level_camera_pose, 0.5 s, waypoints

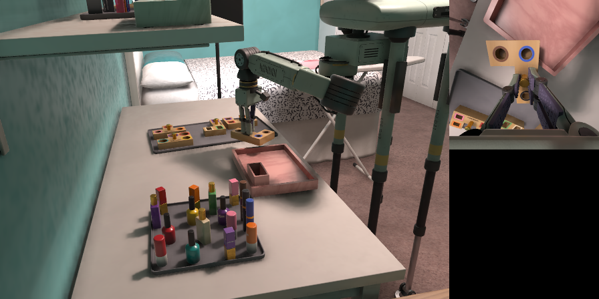R 69 450 1241, 0 100 1, -68 1 -73, 15. Base. Camera 1344, -2 39 92, 100 4 0
R517613560500600501432501427015 B500500500

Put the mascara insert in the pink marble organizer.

R513613534500600500402500480009
